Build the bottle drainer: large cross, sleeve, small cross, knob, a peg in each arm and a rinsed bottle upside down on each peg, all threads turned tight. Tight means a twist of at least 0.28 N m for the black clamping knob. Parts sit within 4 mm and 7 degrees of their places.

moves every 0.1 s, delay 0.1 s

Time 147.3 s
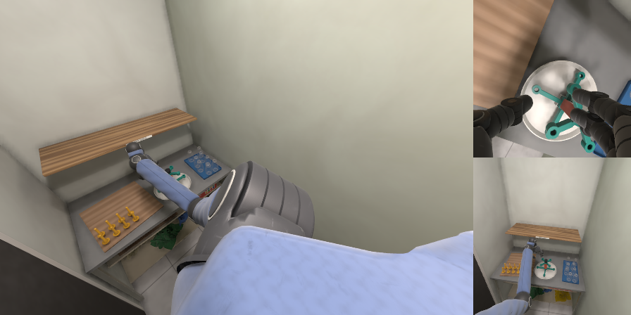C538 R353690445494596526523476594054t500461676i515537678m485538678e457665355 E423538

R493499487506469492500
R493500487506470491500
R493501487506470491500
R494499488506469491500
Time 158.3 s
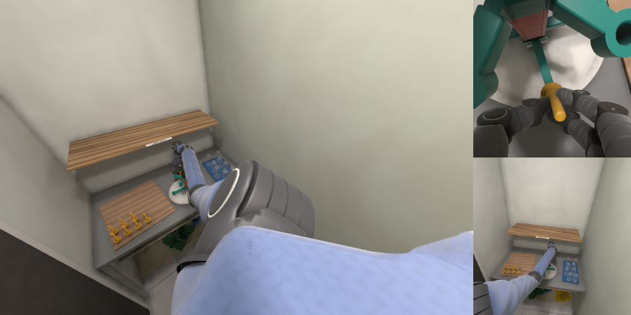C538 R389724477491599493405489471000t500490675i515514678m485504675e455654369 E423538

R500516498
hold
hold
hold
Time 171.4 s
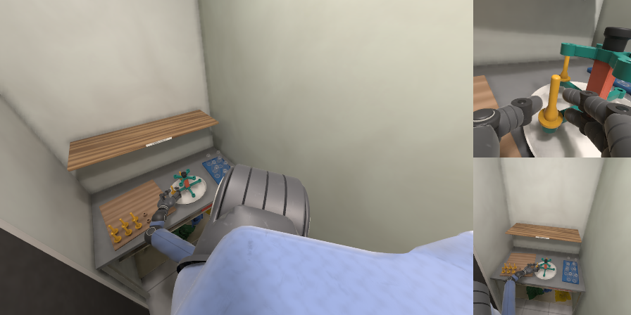C538 R385725435493526596599494509032t500474676i515525678m485530678e485693298 E423538

R503476475501499500500m500496500
R500467470501497500500
R487475472502488500500e528503498
R474488476503478500500t500500501e547503515
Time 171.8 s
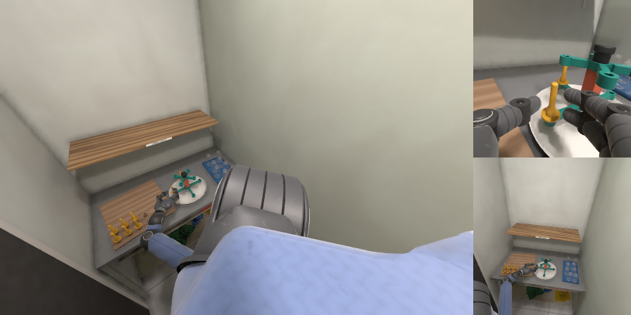C538 R385716426491525596599494511031t500473676i515525678m485526678e489694293 E423538

R474501473502471500500e566501523
R480509465500468502500e577496528
R487514457499466503500
R491516453499466504500
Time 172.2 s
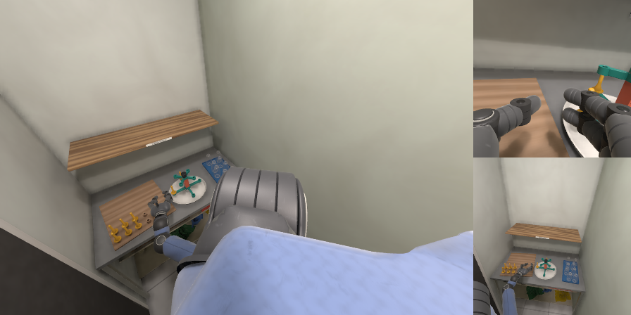C538 R373715414455524586588495548031t500473677i515526678m485526678e514695300 E423538

R491518450499466504500
R489518449500466504500e551478551
R489518450501467505500e537477554
R489516454502470505500e521479550
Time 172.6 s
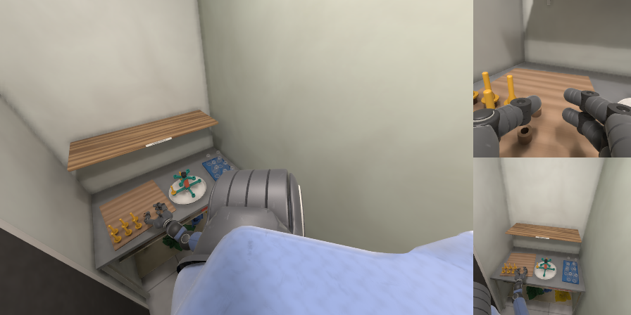C538 R366722392419520555556499583030t500473677i515526678m485526678e540688316 E423538

R492512464501476504500
R495506477500484502500
R498503488500491501500
hold
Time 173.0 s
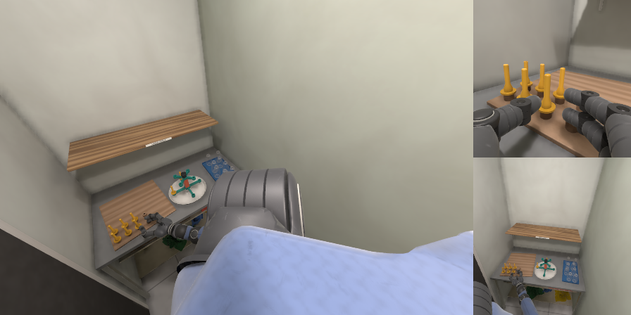C538 R362727375404515524524500597030t500473677i515526678m485526678e546681331 E423538

R500499499
hold
hold
hold
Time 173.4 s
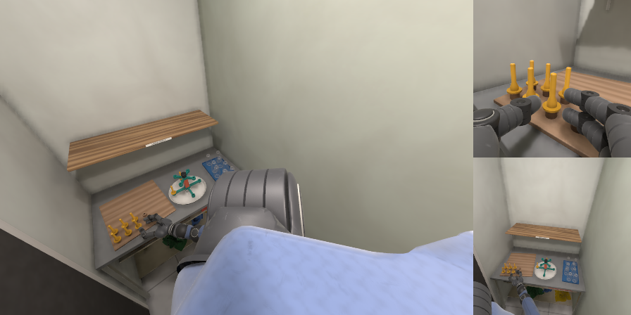C538 R362727375404514522523500597030t500473677i515526678m485526678e546681332 E423538

R493500501
R485502503
R479504505501499500500
R476505505
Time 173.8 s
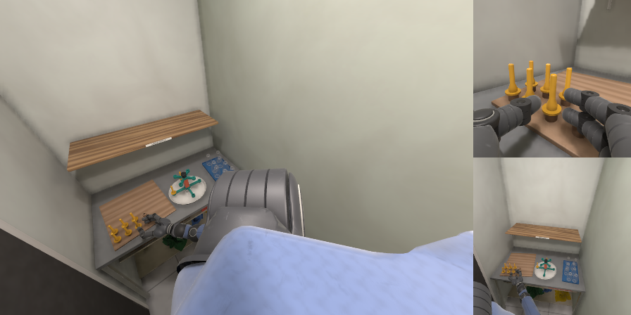C538 R358728376404514522522500597030t500473677i515526678m485526678e542682332 E423538

R480505504
R486503502
R494500500
hold
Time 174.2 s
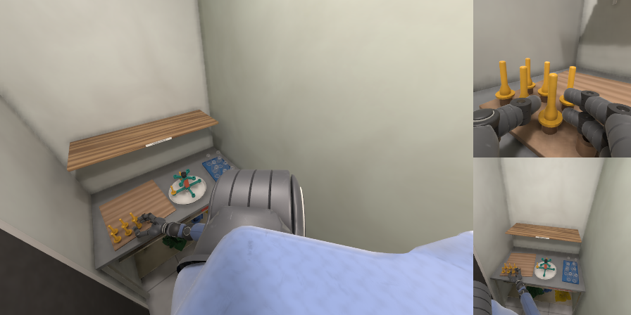C538 R350731378403514521522500598030t500473677i515526678m485526678e534684333 E423538

hold
hold
R499499499t500505500i500496500m500496500
Rt500506500i500495500m500495500
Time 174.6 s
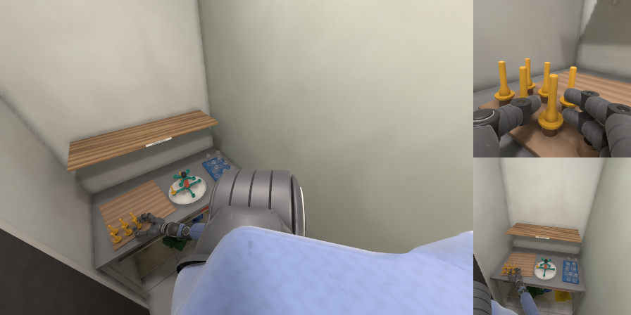C538 R349731378403514521522500598030t500473677i515526678m485526678e533684333 E423538

Rt500506500i500495500
Rt500506500i500495500m500501500
R501498499t500506500i500495500m500501500
Rt500506500i500495500
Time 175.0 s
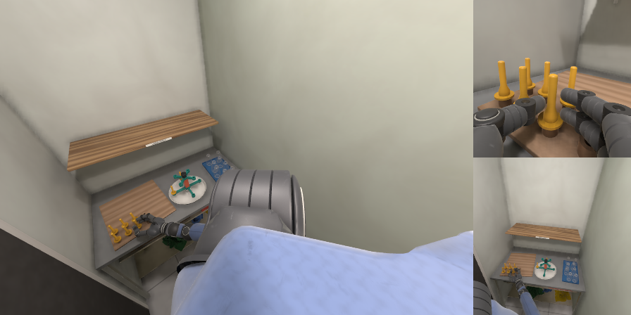C538 R349731378403514521522500598019t500480677i515520678m485523678e533684333 E423538

Rt500506500i500495500
Rt500501500i500495500
Rt500505498i500496499m500496499
Rt500513494i500491496m500489497
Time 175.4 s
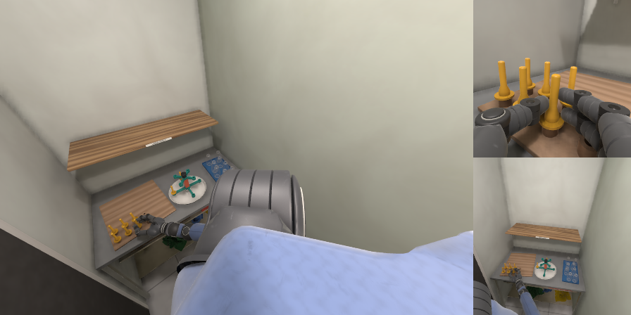C538 R349731378403514521522500598013t500484678i515516679m485524678e533684333 E423538

Rt500520489i500486493m500484494
Rt500521490i500484493m500485495
Ri500483493
hold
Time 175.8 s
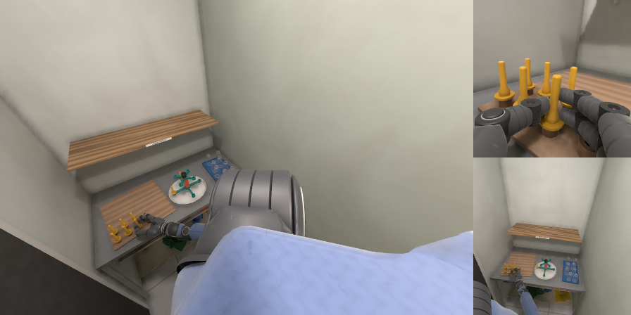C538 R349731378403514521522500598008t500487676i515515678m485520677e533684333 E423538

hold
Rt500515494i500487495m500490497
R501494499t500514494m500491497e501498505
R502486499e504497507
R507480505e509495508
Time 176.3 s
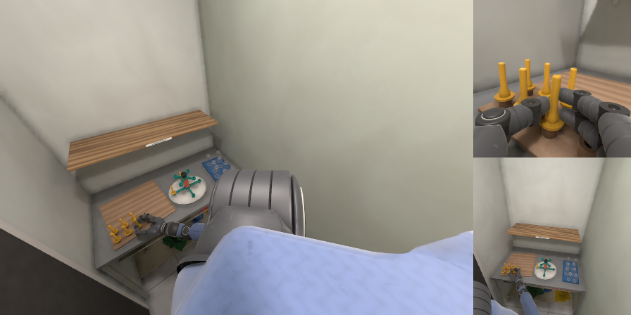C538 R349730378403514521522500598009t500487676i515515678m485520678e533684334 E423538

R515478515500501500500e515492512
R524482526t500516492i500486494m500489496
R532486534
R537490536500501500500t500517492i500485494m500488496
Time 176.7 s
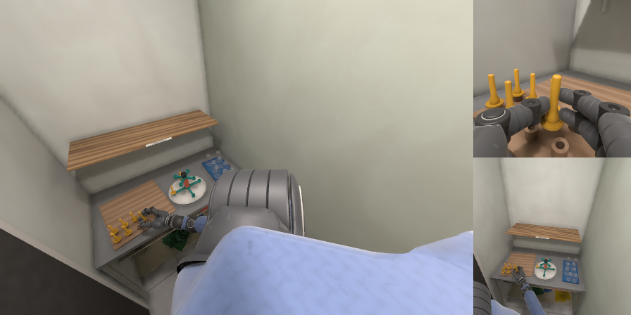C538 R359721389404515522522500597008t500488676i515516678m485520678e543678341 E423538

R542492536t500514494i500486495m500490497
R546494533501501500500e534480515
R547494530t500513495i500487495e534479513
R548493529501501500500t500514494i500486494m500489496e534479509
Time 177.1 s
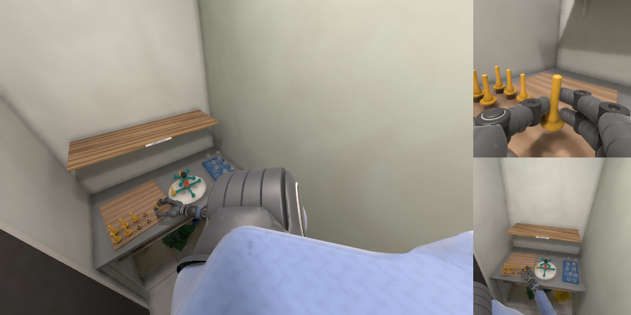C538 R376719402404515524524499597008t500488676i515516678m485521678e554672345 E423538

R549494527501502500500t500516493i500484494m500487496e534479506
R549494526t500518492i500483493m500486495e533479505
R549494526501502501500t500519490i500482492m500485494e531480502
R550494527501502501500t500519491
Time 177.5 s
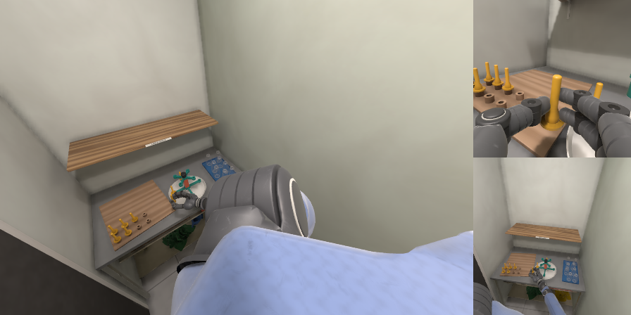C538 R397717415404515525526499597008t500488676i515516678m485520678e569662348 E423538

R549494527501502501500
R548495529501502500500
R546496532501503500500
R541497536500503501500e514487504
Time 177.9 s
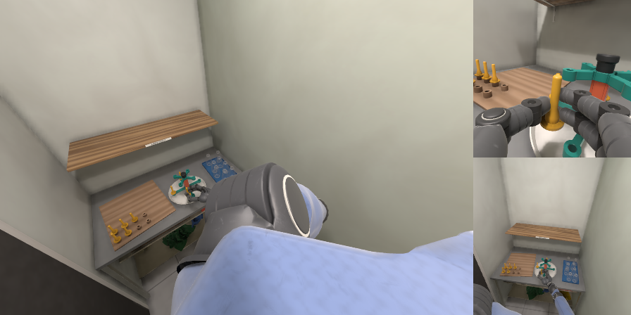C538 R419715428405515528528497596008t500488676i515516678m485520678e583653348 E423538

R535498541500503501500e506489509
R524501547500504500500t500516493i500483493m500487495e495494513
R511503552499504500500t500513494i500486494m500489496e483501519
R496506552t500515493i500484493m500488495e471507524
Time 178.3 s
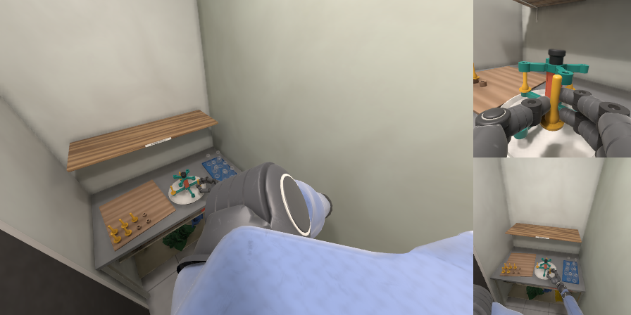C538 R433715448407514533533498594008t500488676i515516678m485520678e586648352 E423538

R480509546499502500500t500514494i500486494m500489496e461510526
R479507536499502500500t500516493i500484493m500488495
R491503525t500518492i500483493m500486495
R501500514t500519491i500482492m500485494
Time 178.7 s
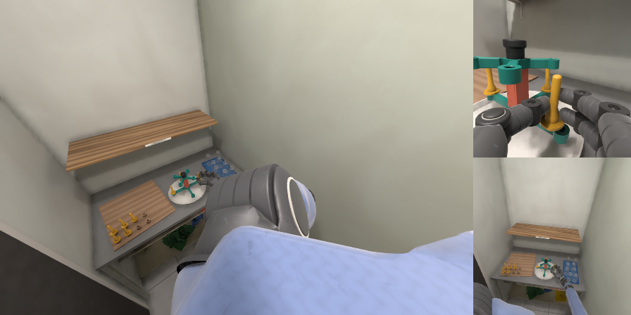C538 R427718466407514534535500594008t500488676i515515678m485520677e573651361 E423538

Rt500516492i500483493m500487495
R502497499500501500500t500512495i500486495m500490497
hold
hold
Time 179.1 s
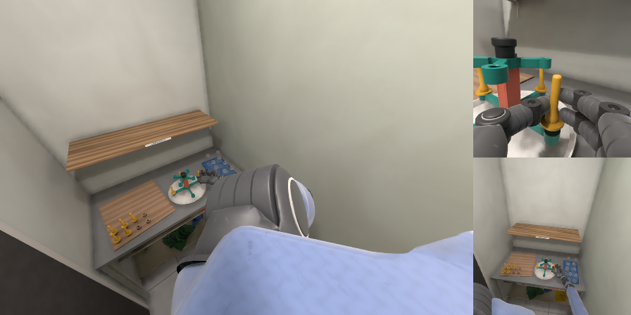C538 R428718469407514535535500594008t500488676i515516678m485521678e571651363 E423538

R497502500501500498500i500486494
R495505501503500498500
R497507501
R499509500
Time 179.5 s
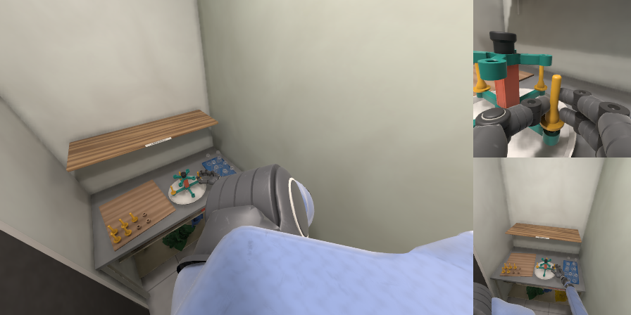C538 R426720470408515535535497593008t500487676i515515678m485521678e570651364 E423538

R500511498
R500514498t500515494i500485494m500488496
R500515499t500516492i500483492m500486495
R500514499t500518491i500481491m500485494
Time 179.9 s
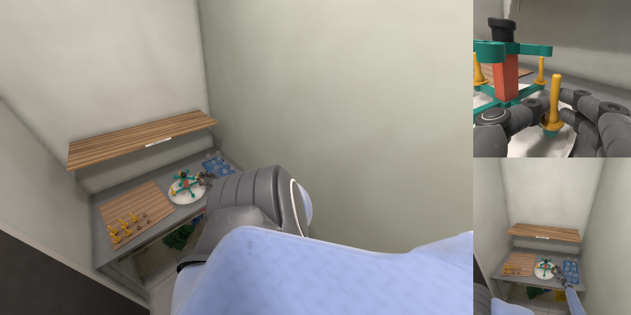C538 R426724470408514536535496593008t500488676i515515678m485520677e566654364 E423538

Rt500520490i500484493
R501514498
hold
hold
R501505498t500510496i500492497m500493498
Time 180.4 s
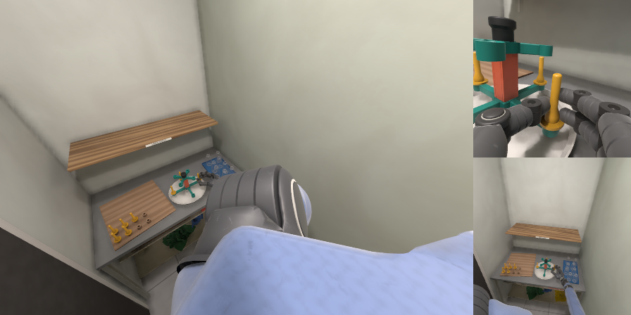C538 R426725472407513536535496593008t500488676i515515678m485520677e565654365 E423538

R501498498t500501500i500499500m500500501e505494503
R501497498499500499500t500498500i500501500m500501500
R500497498t500497500i500502500m500502500
Rt500497499i500504499m500504499
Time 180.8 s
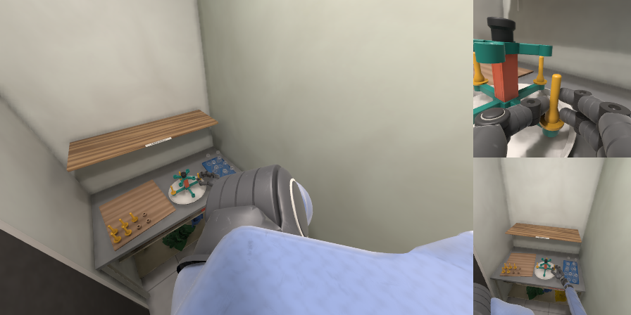C538 R427724470408515536536497593011t500486676i515517678m485521677e567652364 E423538

Rt500489500i500508500m500509500
R503498498t500489500m500511501
R506498497
R511494495m500501501
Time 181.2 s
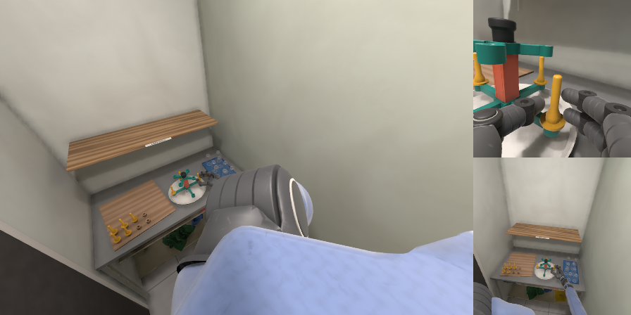C538 R427724470408515536535497593028t500476676i515523678m485529677e568652364 E423538

R516489492m500496501
R521476486m500493500
R522468478
R512478462e529491483
